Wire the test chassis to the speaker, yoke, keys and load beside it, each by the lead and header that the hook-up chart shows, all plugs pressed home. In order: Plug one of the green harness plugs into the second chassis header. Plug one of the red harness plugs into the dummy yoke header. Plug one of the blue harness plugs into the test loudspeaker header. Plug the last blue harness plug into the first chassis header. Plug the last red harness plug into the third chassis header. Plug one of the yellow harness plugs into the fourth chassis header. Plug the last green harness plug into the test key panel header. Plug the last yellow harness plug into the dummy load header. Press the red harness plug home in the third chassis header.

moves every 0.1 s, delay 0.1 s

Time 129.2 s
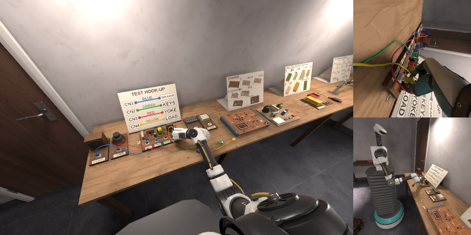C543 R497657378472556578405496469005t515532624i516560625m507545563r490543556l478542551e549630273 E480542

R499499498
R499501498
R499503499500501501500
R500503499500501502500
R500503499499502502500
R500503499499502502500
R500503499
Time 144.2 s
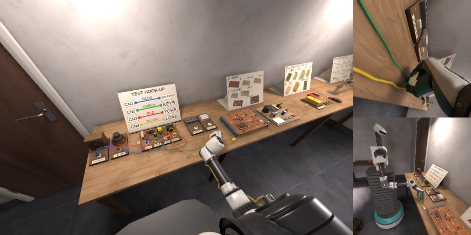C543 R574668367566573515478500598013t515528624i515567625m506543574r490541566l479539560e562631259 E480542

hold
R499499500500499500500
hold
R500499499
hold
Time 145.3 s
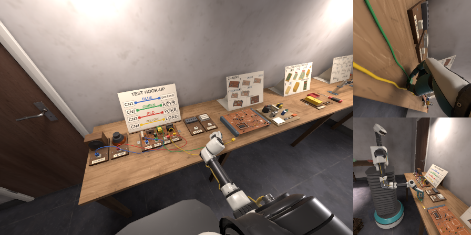C543 R574668368566573516476500597007t515531624i515564626m506543574r490541566l479539560e562631259 E480542

Rt501504498i501494498
Rt501510497i502490496m500500497r500500498l500500497
Rt501516495i502487495r500500497l501500497
R499498499t501511497i501492497m500500497
R499495499t501506499i501495499m500500497r500500497l501501497
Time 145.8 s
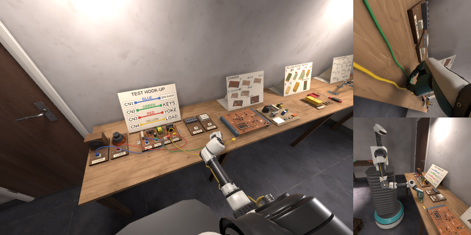C543 R574669368566573516477500597005t515532624i516561625m506544573r490541565l478539558e562631259 E480542

R499490500m500500497r500500497
R499486500m500500497
R499483500t500506498m500500497r500500497l500500498
R499484500
R499486500m500500497r499501498l500501498
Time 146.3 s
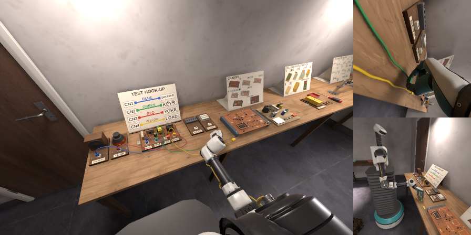C543 R574664367566573516476500597005t515533624i516562626m506544568r491541560l479540554e563631259 E480542

R499491500
hold
hold
hold
R497488498502503503500t501507498i501492497r500501500
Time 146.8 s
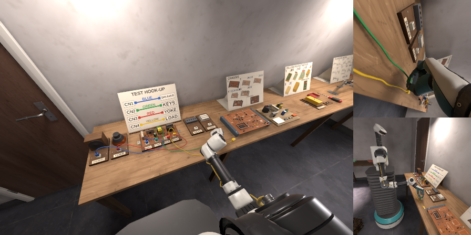C543 R574661368566573516476500597005t515533624i516562626m506544565r490541558l479541553e564630260 E480542

R494478498504507508500t501509498i501490497m500501499r500501499
R491473499508511514500t501510497r500501498l500500499
R489476501510515519500i501490497m500501498r500501498
R488481504511517522500t502511497l500501499
R487485507512517522500
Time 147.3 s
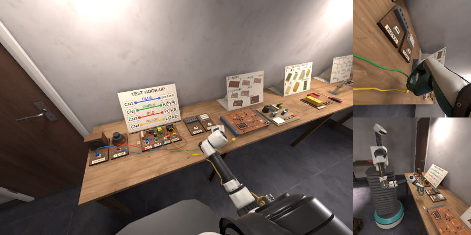C543 R570652367554583515492487599005t515533624i515561625m506545564r490542557l478541552e566629261 E480542

R487489508512518522500
R486491508512518522500
R487494507512517522500
R487495507512517522500
R488495507512517522500
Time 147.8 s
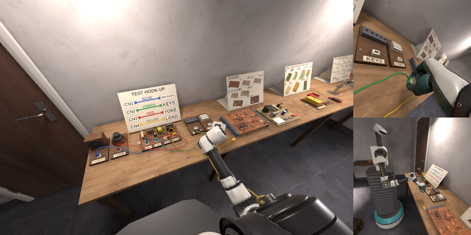C543 R563648372524594523531471590005t515533624i515561625m506545563r490543556l478542551e563630263 E480542

R487496508512518522500
R487497507512517522500
R486498507512517522500
R486498507512517522500
R485500508512518522500
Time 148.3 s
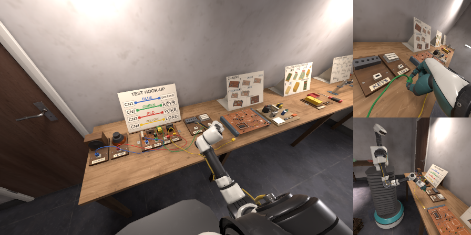C543 R556646376496591541568473568005t515533624i515561625m506545563r490543556l478542551e557631264 E480542

R484501508512518522500
R482504508512517522500
R483508507510515520500
R484512505509512516500
R486514504506508510500
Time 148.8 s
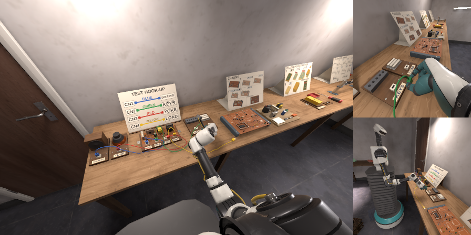C543 R547648382479575563592493539005t515533624i515561625m506545563r490543556l478542551e548633264 E480542

R488515505
R492512505501501502500
R496508503
R499504501
hold
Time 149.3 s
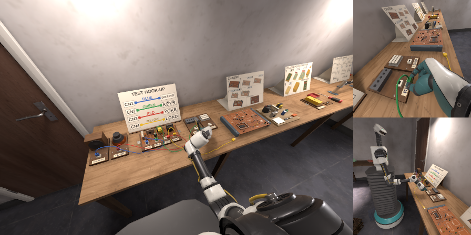C543 R542655385477569568595500532005t516533624i515561625m506545563r490543556l478542551e542633265 E480542

hold
hold
hold
R497499505
R494498513500500499500
R491498520501500498500
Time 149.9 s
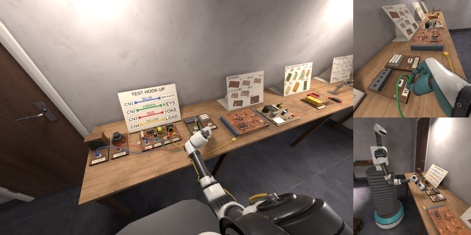C543 R542656387476569568595500532005t515533624i515561625m506545563r490543556l478542551e542633266 E480542

R490498523502500498500t500510497
R491499519
R494499512501500499500
R497500505
R499501501
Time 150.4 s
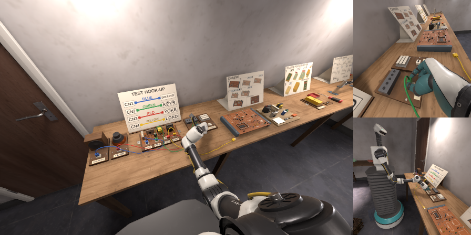C543 R538656396478569570595497532005t515533624i515561625m506545563r490543556l478542551e537630275 E480542

hold
hold
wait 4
R500498498
hold
hold
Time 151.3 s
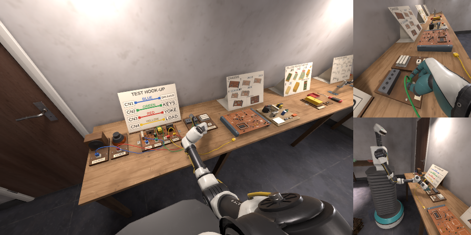C543 R538657396478568570595497532005t515533624i515561625m506545563r490543556l478542551e537630275 E480542

hold
R499499500
R499500500
R499501499
R499502499501499499500
R499502499t502510497
R499502499
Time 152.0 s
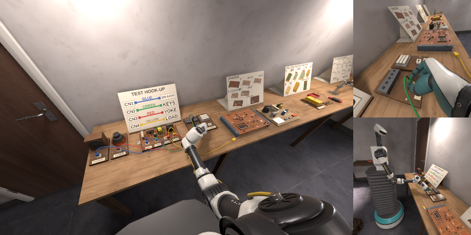C543 R538658396478568570594496533005t515533624i515561625m506545563r490543556l478542551e537630275 E480542

Rt502512496i502487495
Rt502515495i503484494
R499501499t502517494i503482493
Rt502520493i503481493
Rt502522492i504479492
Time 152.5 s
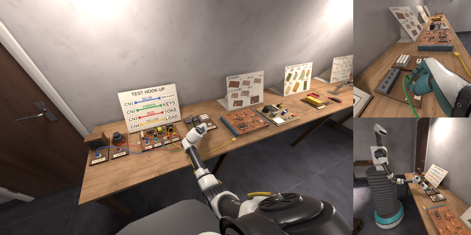C543 R538658396478568570594496533005t516533624i516561625m506545563r490543556l478542551e537630275 E480542

R499502499500499499500i504479492
R499504498t502520493i503480492
R500505498500498498500t501519493
R500507499500498498500t502519494i501481493
R499508499t502518494i503482494
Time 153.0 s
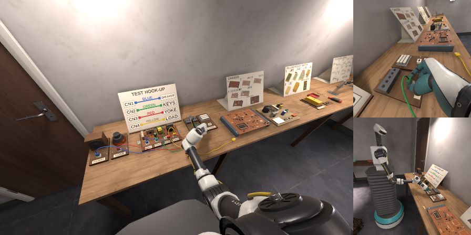C543 R538658396478568570594494535004t516533624i516560625m506545563r490543556l478542551e537630275 E480542

Ri503483494
R499507499
hold
hold
R499508499499499499500t501526490i503475489
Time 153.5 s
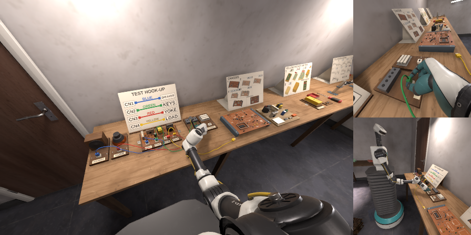C543 R538659396478567571593493536005t517533624i517560625m506545563r490543556l478542551e538631275 E480542

R499510499t501528488i503473487
R499511498499499498500i504473487
R500512498
R500513498499499499500
R499512499
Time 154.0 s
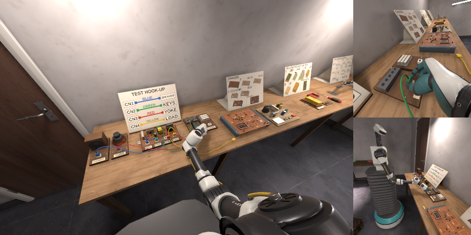C543 R538660396479567571592490537004t518534624i516561625m506545563r490543556l478542551e538631275 E480542

R499511499
hold
Rt498526489
hold
Rt500526488
R499509499t500514495i503485495
R499507499t500501500i500499500
R498504499t500498500i500502500
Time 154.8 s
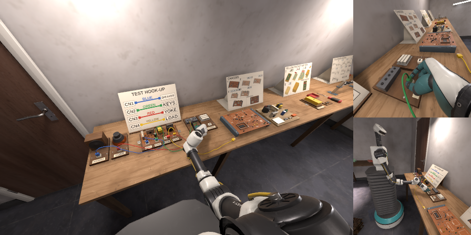C543 R538661396478567571592490538004t519535623i516561625m506545563r490543556l478542551e538631275 E480542

R498501500t499496500i499504500
R499497500
hold
R500494495t499498500i499500500m500499503r500499502l500499502
R503489489t498498501m500498504r500497504
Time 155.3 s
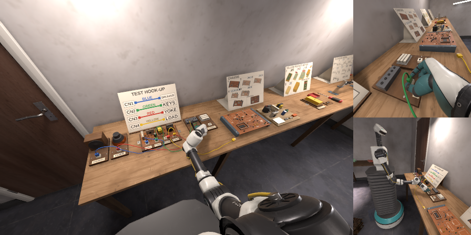C543 R538661395478568570592490538010t519531624i515566625m506545563r490543556l478542551e538631273 E480542

R507483481t497497501m500499508r500498506l501498505
R511477473499499499500m500501505r500499504l500499504
R516474471498495494500t498499500m500500504l500500503
R523473475495489485500m500500502r500500502l500500502
R528475482493484479500m500500502r500500502
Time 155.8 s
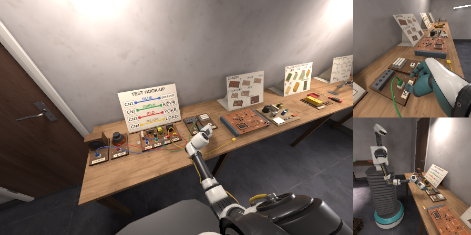C543 R544651384479571567589486543012t516528624i515566625m507544570r490540562l478540557e544633264 E480542

R528479489492482477500m500500502r500500502l500500502
R527483493492481476500m500500502r500500502l500500501
R526487495492481476500m499500502r500500502
R525490495492481476500m499500502l501499501
R524492494491481476500
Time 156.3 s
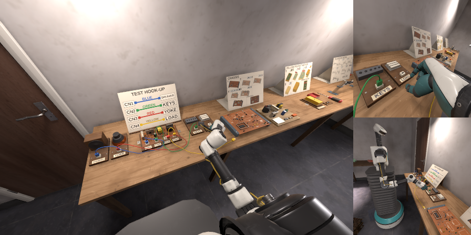C543 R558643379492586551559463571012t515528624i515566625m506543573r490540565l478540558e565630260 E480542

R524495493491481475500m500500501
R523498492492481476500
R522501492492481476500
R522503492492482476500
R522505491492482476500
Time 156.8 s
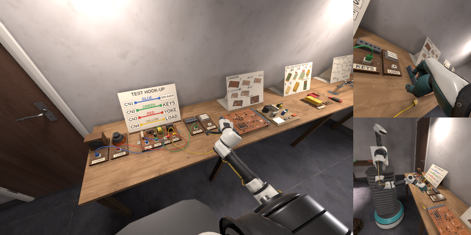C543 R571643374517591538513460591012t515528624i515566625m506543574r490540566l479539559e585619259 E480542

R522508490492481476500
R522510490492481476500
R523512491492481477500
R524515493492482477500
R526521495491482476500
